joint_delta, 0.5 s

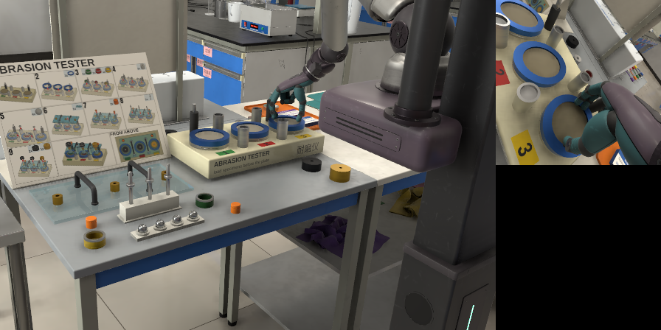R joints 11 65 -25 84 -91 -51 54, 592 -156 99, 0 0 -100, 81 58 0, 57, tips 15 12 124, 23 84 125, 6 83 124, -10 40 64, -21 39 58. Torso joints 868. Base. Camera -577 876 584, 73 -56 -39, -59 -81 6

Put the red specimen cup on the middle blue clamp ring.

R445426469516475531636505t500496500i501501500m500502501r500500501l500500501 B500500500
